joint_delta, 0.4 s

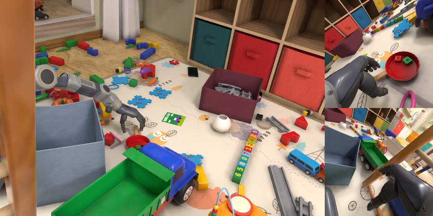R joints -30 6 -2 124 8 -87 0, 356 26 355, 2 15 -99, 79 60 11, 96, tips 15 -12 123, 21 106 124, 4 106 125, -13 107 122, -28 104 102. L joints 68 38 43 23 30 -32 -77, 279 718 55, 17 6 -98, -60 -79 -15, 67, tips 15 -6 125, 21 -88 126, 4 -89 125, -13 -89 122, -27 -89 109. Torso joints 8. Camera 1129 -40 907, -56 63 -54, 72 69 7

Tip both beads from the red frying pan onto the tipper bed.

L473493494532438514611506t500503500i500497500m500498500r500497500l500496499
